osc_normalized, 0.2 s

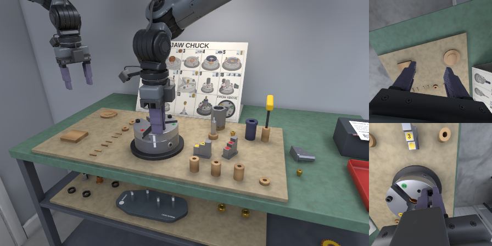R 209 -24 100, 0 0 -100, -99 -11 0, 12. L 331 330 160, 0 0 -100, 91 -40 0, 62. Base. Camera -302 -285 382, 85 31 -43, 33 -94 -2

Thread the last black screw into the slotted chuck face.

[-0.002, 0.000, 0.000, 0.000, 0.001, -0.193, 1.00, 0.000, 0.000, 0.000, 0.000, 0.000, 0.000, -0.32, 0.000, 0.000, 0.000]
